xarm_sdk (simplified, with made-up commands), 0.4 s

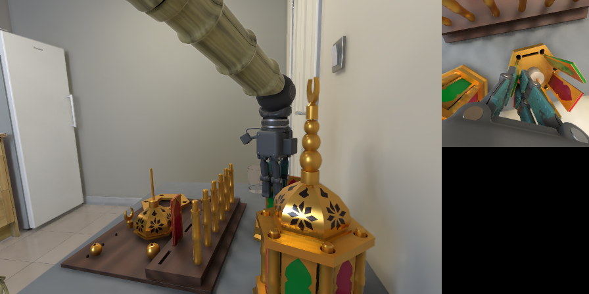R 905 -191 137, 0 0 -100, 84 55 0, 10. Base. Camera 637 -674 334, 27 95 -16, 96 -28 -3
arm.set_servo_cartesian([905.2, -191.5, 137.1, -179.8, 0.0, 123.1])
arm.set_gripper_position(76)
base.move(0.0, 0.0, 0.0)

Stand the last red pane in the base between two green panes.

arm.set_servo_cartesian([904.5, -190.9, 158.6, -179.8, 0.0, 123.1])
arm.set_gripper_position(106)
base.move(0.2, 0.0, 0.0)
